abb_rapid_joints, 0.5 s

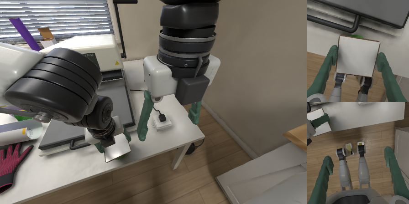R joints 170 21 -81 129 -80 45 -154, 369 -106 296, 0 0 -100, 0 -100 0, 124. L joints 153 8 -106 124 -72 6 32, 473 65 98, 18 3 -98, 13 -99 0, 94. Torso joints 258. Camera 248 -26 511, 68 -22 -70, -31 -95 0
T_ROB_R: MoveAbsJ [169.5,20.9,-81.2,129.4,-79.9,44.5,-154.3], vmax, fine, tool0;
T_ROB_R: g_MoveTo 124.0;
T_ROB_L: MoveAbsJ [153.2,7.6,-105.9,123.9,-71.6,5.7,31.9], vmax, fine, tool0;
T_ROB_L: g_MoveTo 94.0;
Set_torso [258.2];

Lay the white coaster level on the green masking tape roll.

T_ROB_R: MoveAbsJ [169.7,20.9,-81.2,129.3,-80.0,44.7,-154.3], vmax, fine, tool0;
T_ROB_L: MoveAbsJ [148.7,6.8,-110.4,122.3,-69.5,-0.2,30.5], vmax, fine, tool0;
T_ROB_L: g_MoveTo 89.6;
Set_torso [256.9];
